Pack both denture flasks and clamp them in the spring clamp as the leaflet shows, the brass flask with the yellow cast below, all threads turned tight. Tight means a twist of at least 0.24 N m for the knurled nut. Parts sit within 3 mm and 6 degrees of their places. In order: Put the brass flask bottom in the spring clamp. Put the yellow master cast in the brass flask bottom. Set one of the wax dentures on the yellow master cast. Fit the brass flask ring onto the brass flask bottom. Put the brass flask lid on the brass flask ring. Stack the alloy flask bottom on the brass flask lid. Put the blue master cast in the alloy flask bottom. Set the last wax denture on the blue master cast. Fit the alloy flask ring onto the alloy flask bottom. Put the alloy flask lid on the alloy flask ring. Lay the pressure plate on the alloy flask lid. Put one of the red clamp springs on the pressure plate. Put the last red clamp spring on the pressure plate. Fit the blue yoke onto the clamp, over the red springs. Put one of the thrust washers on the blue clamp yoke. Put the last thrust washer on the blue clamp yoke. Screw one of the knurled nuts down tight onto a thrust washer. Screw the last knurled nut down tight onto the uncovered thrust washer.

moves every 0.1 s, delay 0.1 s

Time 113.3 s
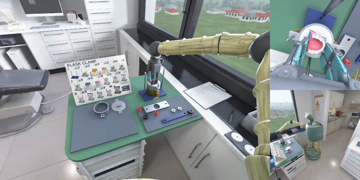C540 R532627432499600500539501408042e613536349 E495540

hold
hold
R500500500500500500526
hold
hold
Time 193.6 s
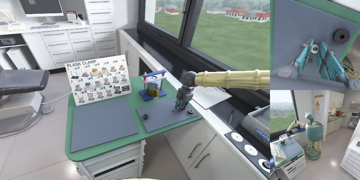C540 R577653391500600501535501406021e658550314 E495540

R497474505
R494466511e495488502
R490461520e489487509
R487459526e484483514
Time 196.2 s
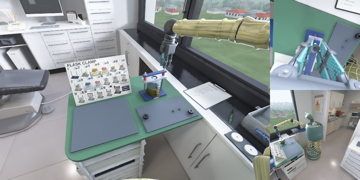C540 R552600441500600500535500406021e619529342 E495540

R499504500
R499504500
R500505500
R500505499
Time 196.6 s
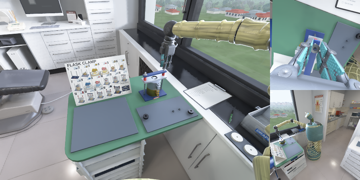C540 R552602441500600500535500406021e619530342 E495540

R500505499
R500505500
R499505500
R499505500
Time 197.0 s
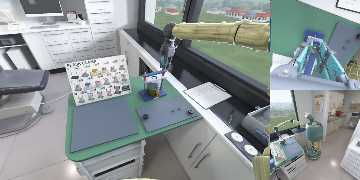C540 R552605441500600500535500406021e619530343 E495540

R499505500
R500504499
R500503499
R499503500
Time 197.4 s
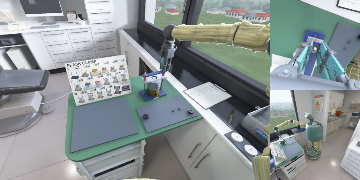C540 R552607441500600500535500406021e619531343 E495540

R499503500
hold
hold
hold
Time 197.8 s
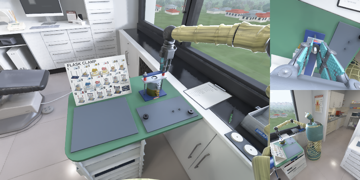C540 R552608441500600500535500406021e619531343 E495540

R499500500500500500534
hold
hold
hold
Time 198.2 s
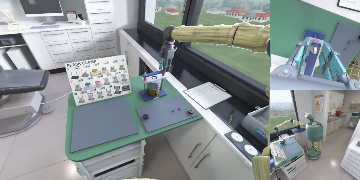C540 R552608441500600500535500406056e619531343 E495540

hold
hold
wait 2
R500493499
R500487499e502498498
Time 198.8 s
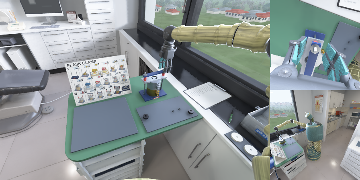C540 R552607441500600500535500406055e619531343 E495540

R497479495500498500500e503495496
R494476489500495500500
R489482479500489500500
R484492469500484500500
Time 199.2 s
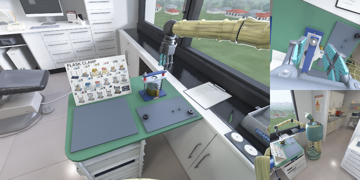C540 R550598436500600500544500410055e621527340 E495540

R481504463500480500500e513500491
R479513460499477500500e513505493
R479521459499476500500e511507495
R479524460499476500500e510508496
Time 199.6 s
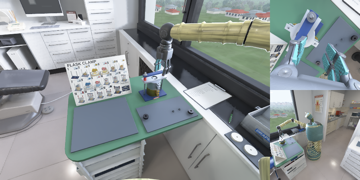C540 R541603419500600501571500429055e627528336 E495540

R479525460499476500500e508509498
R480526461500476500500e506509500
R480528462500476500500e505510501
R481529463499476501500
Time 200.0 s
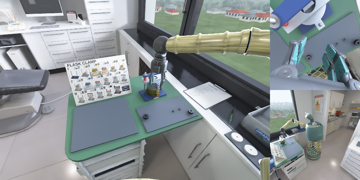C540 R532615402500600501592500460055e630532336 E495540

R481530464499476501500
R481529465499476500500
R482530465499476500500e497513508
R482532465500477500500e496515509
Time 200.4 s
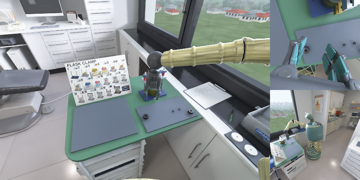C540 R524628386500600500600500497055e629536339 E495540

R484530469500482501500e495512508
R487526474499487501500e493510508
R491518482499492500500e496508506
R495512490500497500500
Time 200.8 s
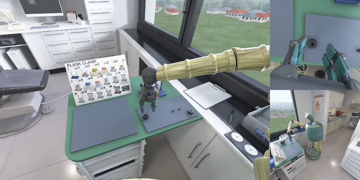C540 R518640374500600500598500519055e626541342 E495540

R497506495
hold
hold
hold
R500504500500498500495
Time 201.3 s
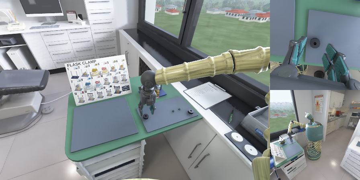C540 R518641373500600500598500518055e626541343 E495540

R500509500500495500500
R500513500500490500500
R500516500500487500500
R500519500500489500500e498512505
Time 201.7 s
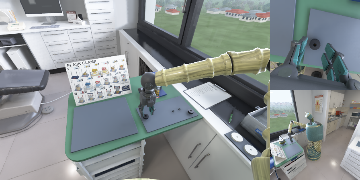C540 R518646373500600500596500529050e625544344 E495540

R499519500500494500500e498513505
R499515500500498500500
R500509500
hold
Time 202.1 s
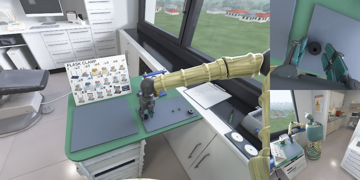C540 R518653373500600500593500537050e624548346 E495540

hold
hold
R499500499500500500477
hold
